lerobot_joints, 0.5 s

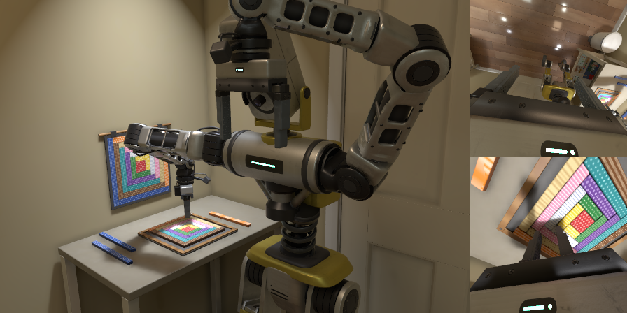R joints 103 71 106 97 -94 -64 50, -106 -579 53, 3 4 -100, 58 82 5, 30. L joints 159 32 -124 86 -36 105 -136, 359 184 510, 0 0 -100, 0 -100 0, 110. Torso joints 472. Base. Camera 851 624 628, -70 -68 -22, -69 72 -3
{"right_j1.pos": 103.4, "right_j2.pos": 70.8, "right_j3.pos": 105.7, "right_j4.pos": 96.7, "right_j5.pos": -93.6, "right_j6.pos": -63.7, "right_j7.pos": 49.7, "right_grip.pos": 27, "left_j1.pos": 159.5, "left_j2.pos": 31.5, "left_j3.pos": -124.3, "left_j4.pos": 85.8, "left_j5.pos": -35.9, "left_j6.pos": 105.3, "left_j7.pos": -136.5, "left_grip.pos": 100, "t1.pos": 471.9, "forward.pos": 0.0, "left.pos": 0.0, "turn_left.pos": 0.0}

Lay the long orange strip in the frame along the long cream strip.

{"right_j1.pos": 102.7, "right_j2.pos": 89.4, "right_j3.pos": 103.1, "right_j4.pos": 95.2, "right_j5.pos": -87.9, "right_j6.pos": -64.8, "right_j7.pos": 73.6, "right_grip.pos": 27, "left_j1.pos": 159.4, "left_j2.pos": 31.5, "left_j3.pos": -124.3, "left_j4.pos": 85.8, "left_j5.pos": -35.9, "left_j6.pos": 105.3, "left_j7.pos": -136.5, "left_grip.pos": 100, "t1.pos": 471.9, "forward.pos": 0.0, "left.pos": 0.0, "turn_left.pos": 0.0}
